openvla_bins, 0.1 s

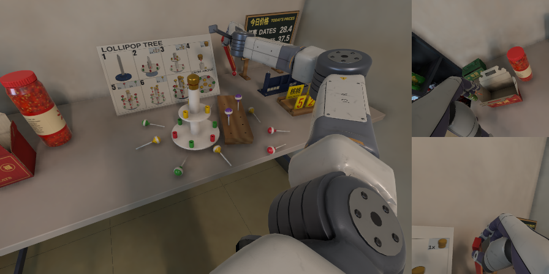R 80 -405 830, -28 0 96, 30 -95 9, 4, tips 15 35 124, 15 63 125, 7 45 63, -10 43 56, -22 42 51. L -482 -95 233, 0 75 67, 75 44 -50, 96, tips 15 12 123, 21 -106 124, 4 -106 125, -13 -107 122, -28 -104 102. Base. Head -48 42. Camera 477, 0 -75 -66

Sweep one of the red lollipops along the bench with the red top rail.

130 124 133 128 128 128 0 128 128 128 128 128 128 128 128 128 128 128 128 128 128 128 128 128 128 128 128 128 255 128 128 128 128 128 128 128 128 128 128 128 128 128 128 128 128 128 128 128 128
